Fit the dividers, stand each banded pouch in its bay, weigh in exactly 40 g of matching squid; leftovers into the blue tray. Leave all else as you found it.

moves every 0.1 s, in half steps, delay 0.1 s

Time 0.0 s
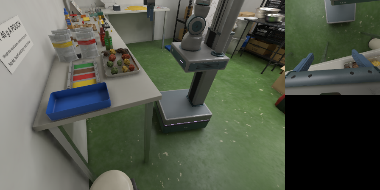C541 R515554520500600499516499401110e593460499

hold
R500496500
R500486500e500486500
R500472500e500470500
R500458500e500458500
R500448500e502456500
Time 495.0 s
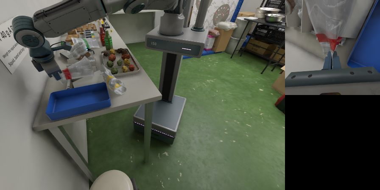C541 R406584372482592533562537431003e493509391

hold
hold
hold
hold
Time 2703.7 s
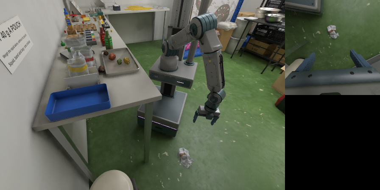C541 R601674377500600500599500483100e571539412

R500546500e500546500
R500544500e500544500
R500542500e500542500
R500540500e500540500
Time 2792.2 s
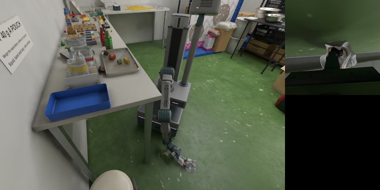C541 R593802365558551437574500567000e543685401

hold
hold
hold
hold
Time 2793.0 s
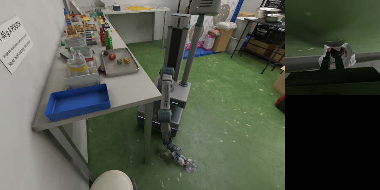C541 R594801365558551437574499568028e543685401

R502492501
hold
R500498500
hold
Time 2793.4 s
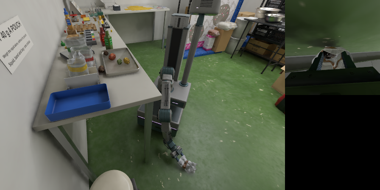C541 R594800365558551437574499567051e544684400

hold
hold
hold
hold
hold
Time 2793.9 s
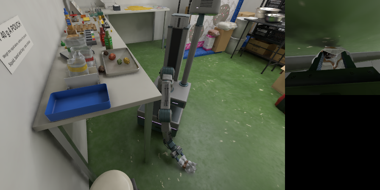C541 R594800365558551437574499567051e544683400

hold
hold
hold
hold
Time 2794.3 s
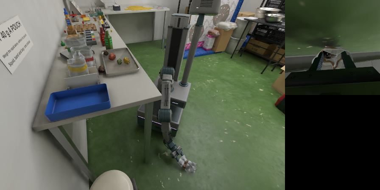C541 R594800365558551437574499567051e544683400

hold
hold
hold
hold
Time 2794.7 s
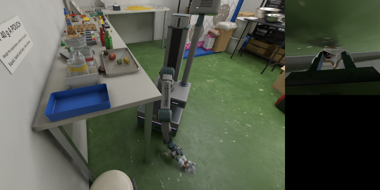C541 R594800365558551437574499567051e544683400

hold
hold
hold
hold
hold
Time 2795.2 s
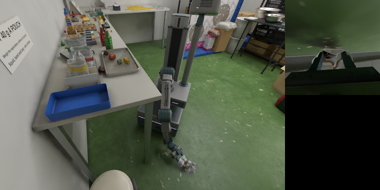C541 R594800365558551437574499567051e544683400

hold
hold
hold
hold
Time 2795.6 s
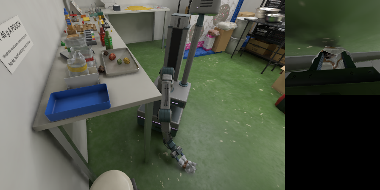C541 R594800365558551437574499567051e544683400

hold
hold
hold
hold
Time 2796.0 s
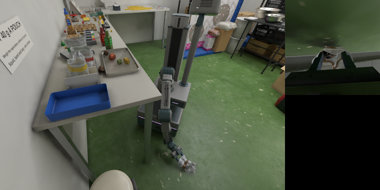C541 R594800365558551437574499567051e544683400

hold
hold
hold
hold
hold
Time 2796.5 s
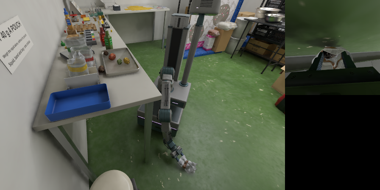C541 R594800365558551437574499567051e544683400

hold
hold
hold
hold
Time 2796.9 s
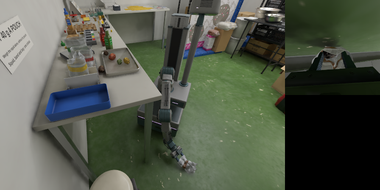C541 R594800365558551437574499567051e544683400

hold
hold
hold
hold
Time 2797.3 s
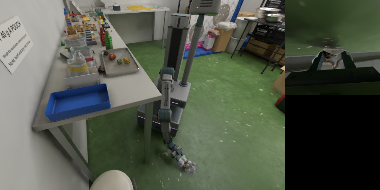C541 R594800365558551437574499567051e544683400

hold
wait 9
R504500499500500500516
R505500497
hold
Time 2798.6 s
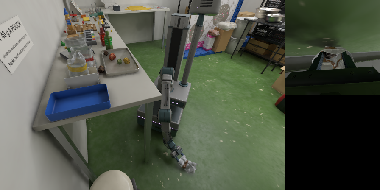C541 R595800365558551437574499567062e544683400

hold
hold
hold
hold
hold
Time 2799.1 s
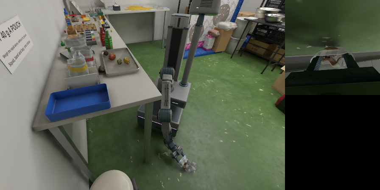C541 R595800365558551437574500567061e544684400

hold
hold
hold
R502500500
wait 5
R500502500
hold
